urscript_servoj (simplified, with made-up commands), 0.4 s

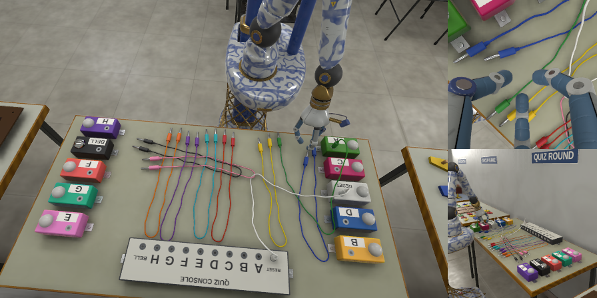R joints -54 16 -20 138 -25 9 118, 395 183 120, 35 4 -94, 49 -86 14, 30, tips 0 -23 146, 20 11 146, -20 11 146. Torso joints 530. Base. Camera 858 -104 844, -49 -1 -87, -8 100 3
servoj([-0.9350, 0.2749, -0.3530, 2.4112, -0.4432, 0.1656, 2.0659])
rq_move(202)
set_thumb([0.000, -0.023, 0.146])
set_index([0.020, 0.011, 0.146])
set_middle([-0.020, 0.011, 0.146])
set_torso([0.530])
set_base([0.000, 0.000, 0.0000])

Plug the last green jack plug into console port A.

servoj([-0.5507, 0.2545, -0.0731, 2.4047, -0.0793, 0.3237, 1.8197])
rq_move(201)
set_index([0.020, 0.011, 0.147])
set_middle([-0.020, 0.011, 0.147])
set_base([0.000, 0.000, -0.0006])
